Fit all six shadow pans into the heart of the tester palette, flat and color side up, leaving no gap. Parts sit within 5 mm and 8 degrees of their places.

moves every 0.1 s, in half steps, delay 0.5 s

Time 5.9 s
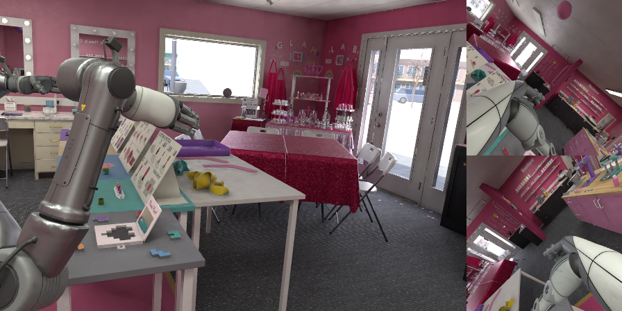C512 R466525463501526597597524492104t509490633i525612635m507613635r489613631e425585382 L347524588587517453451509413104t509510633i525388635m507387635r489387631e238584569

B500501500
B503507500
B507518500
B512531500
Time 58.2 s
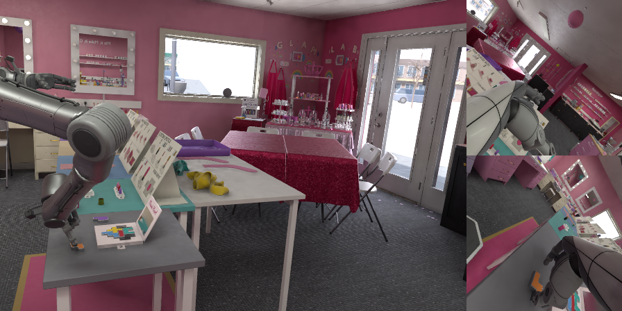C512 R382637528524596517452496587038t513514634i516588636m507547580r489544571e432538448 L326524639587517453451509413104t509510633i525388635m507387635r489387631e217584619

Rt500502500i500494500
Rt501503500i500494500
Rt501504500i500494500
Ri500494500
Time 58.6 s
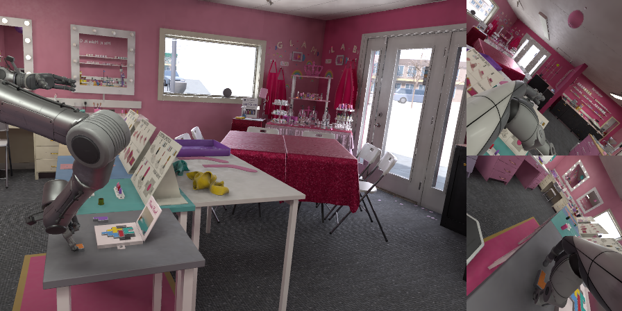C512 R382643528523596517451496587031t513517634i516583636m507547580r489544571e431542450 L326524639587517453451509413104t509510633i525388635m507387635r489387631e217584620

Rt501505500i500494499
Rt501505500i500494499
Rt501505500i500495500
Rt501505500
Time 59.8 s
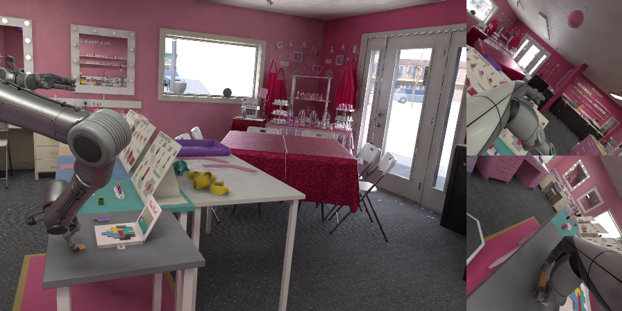C512 R383641528524596517450497587020t514522634i517569635m507547578r489544570e432539450 L326524639587517453451509413104t509510633i525388635m507387635r489387631e217584620

R557482511499420501500t500507499i501492498
R548490511500418503500t500507499m500500498r500501499
R547496515499420501500t500508499i501492498m500500498r500501498
R544504526500420500500t500509499m500500498
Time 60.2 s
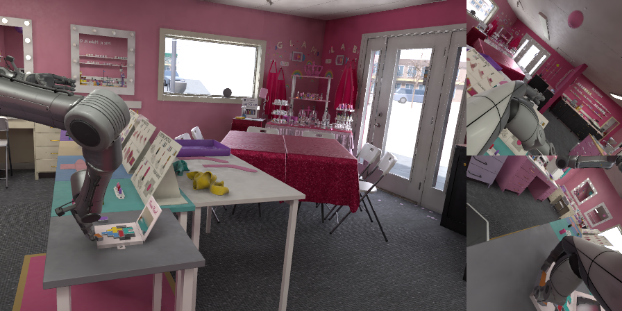C512 R399632534516596525422497562020t514522634i516570635m507547574r489544565e432531445 L326524639587517453451509413104t509510633i525388635m507387635r489387631e217584620

R541510535499424499500t500509499m500501498r500500498
R544516532497436500500t500508499
R547518524497452500500t500508498
R537518511499472499500t500508498
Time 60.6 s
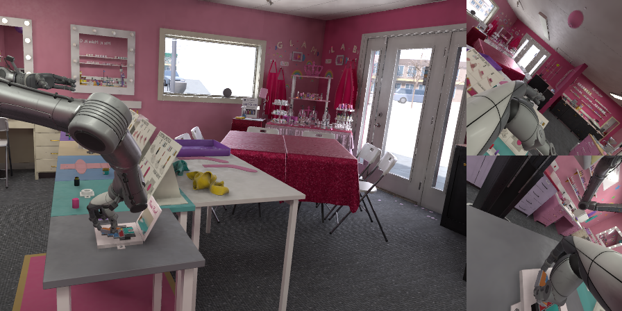C512 R408631536501596530401496515020t514522634i516569635m507547572r489545564e433534452 L326524639587517453451509413104t509510633i525388635m507387635r489387631e217584620

R521516504500486497500t500508498
R508510500t500507499i501493498
R501504499t500506500i501494499
R500502497499500499500t500505500i501495499m500499501r500500501
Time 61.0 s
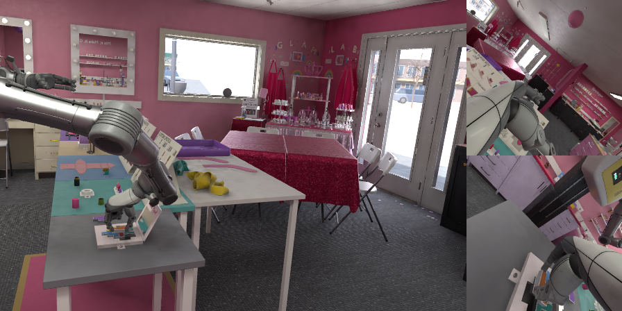C512 R418634542486595526405495469020t514522634i516569635m507548570r489545562e434539472 L326524639587517453451509413104t509510633i525388635m507387635r489387631e217584620

Rt500506499m500499502r500500502
Rt500506499m500499503
R499498499t500506499r500499502
Rt499505499
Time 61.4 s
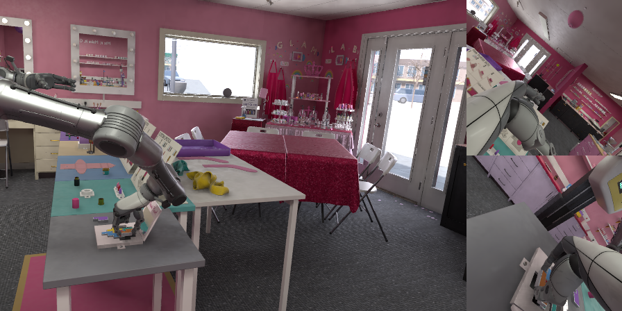C512 R421636543485596526407496463021t514522634i516569635m507548570r489545562e434541475 L326524639587517453451509413104t509510633i525388635m507387635r489387631e217584619

Rt499505499
Rt499505499
Rt499506500
Rt499506500
R499502496509504503500t499506499
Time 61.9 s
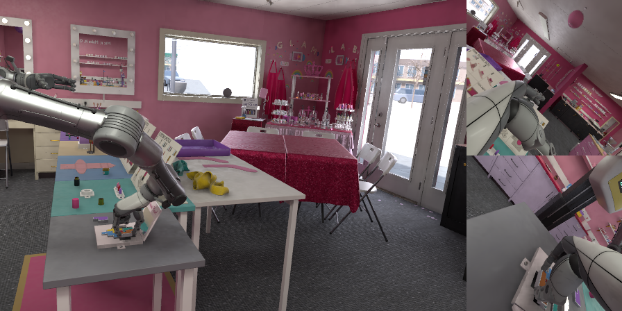C512 R421637543486596525407496463020t514522634i517570635m507547573r489544565e434541476 L326524639587517453451509413104t509510633i525388635m507387635r489387631e217584620

R497508494516508504500t499506499
R499510493513508504500t499505499
R497508494t499505499
R497504500t499505499
R496502501t499506499
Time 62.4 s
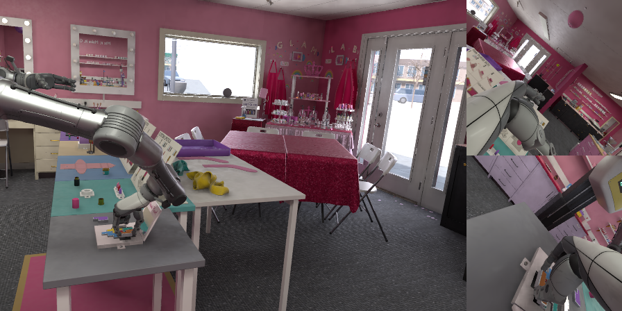C512 R421637543485595527407496464020t514522635i517570635m507547573r489544565e434542474 L326524639587517453451509413104t509510633i525388635m507387635r489387631e217584620

R496502499t499506499
R496502499t499506499
Rt499506499
R499500499t499505499
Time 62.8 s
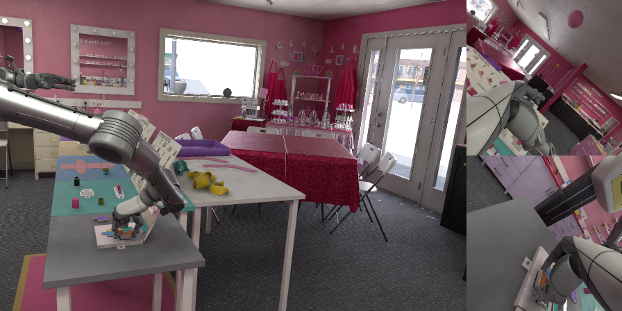C512 R420639543485593533406496467020t514522634i517569635m507547573r489544565e433544471 L326524639587517453451509413104t509510633i525388635m507387635r489387631e217584620

Rt499505499
Rt499505499
Rt499506499
Rt499506499
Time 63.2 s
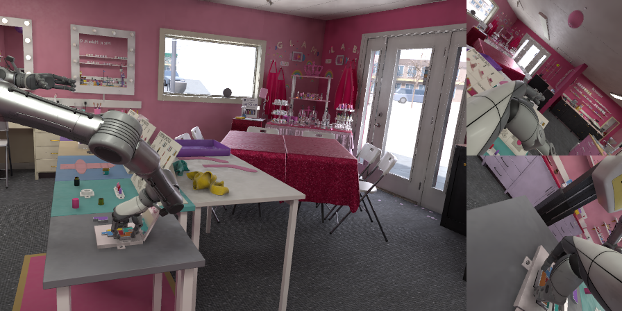C512 R420639543485593533406496467020t514522634i517570635m507547573r489544565e433544471 L326524639587517453451509413104t509510633i525388635m507387635r489387631e217584620

Rt499506500
Rt499505500
Rt499504499i500496499
Rt500501500i500498500
Rt500500499i500501500
Rt500499500
Rt500499500i500501500
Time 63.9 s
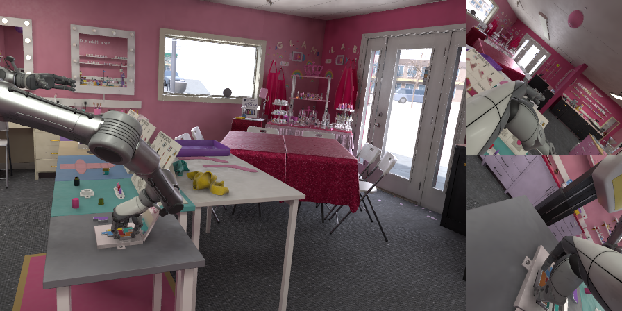C512 R420639543485593533406496467020t514522635i517570635m507547573r489544565e433544471 L326524639587517453451509413104t509510633i525388635m507387635r489387631e217584620

Rt500498500
Rt499496500i500503500
Rt499495500i500506500m500500502r500500502
Ri500508500m500499503r500499504
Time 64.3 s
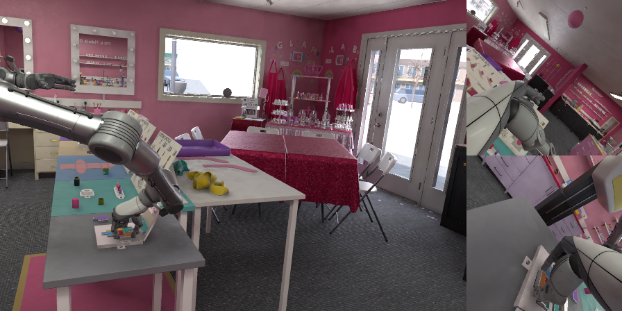C512 R420639543485593533406496467022t514521634i517571636m507547573r489544565e433545471 L326524639587517453451509413104t509510633i525388635m507387635r489387631e217584620

Rm500499504r500499505
Rm500500505
Rr500500502
Rr500500501
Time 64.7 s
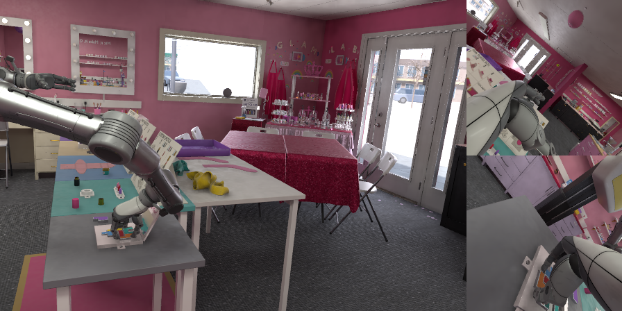C512 R420639543485593533406496467026t513518634i517574636m507547574r489544565e433545471 L326524639587517453451509413104t509510633i525388635m507387635r489387631e217584620

Rt500501500r500500501
hold
R499496499t500498500i500503500
R497480500t499493499i500507499
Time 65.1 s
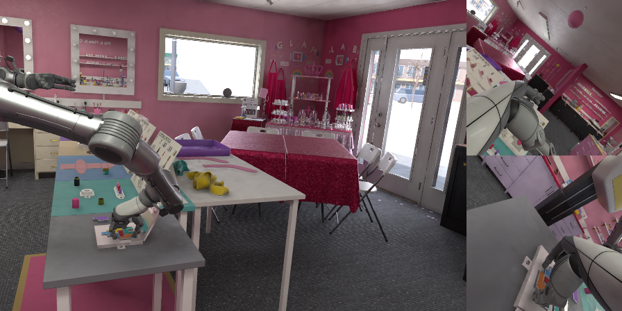C512 R420640543485593533406496467031t513516634i517580636m507547580r489543571e433545471 L326524639587517453451509413104t509510633i525388635m507387635r489387631e217584620

R492462509i500507500
R471448536t500497500
R448446564499500499500t500501500
R429460587497500500500t501503501e499486572
R419480600497500500500
R418500604
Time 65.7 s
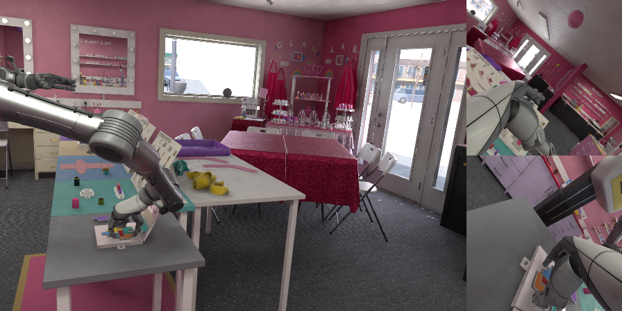C512 R419636544485593533406496467039t512511634i517586635m507547580r489543571e434542471 L326524639587517453451509413104t509510633i525388635m507387635r489387631e217584620

R420514598500502500500t500501500
R430528586500502500500
R443536567
R465534539501502499500
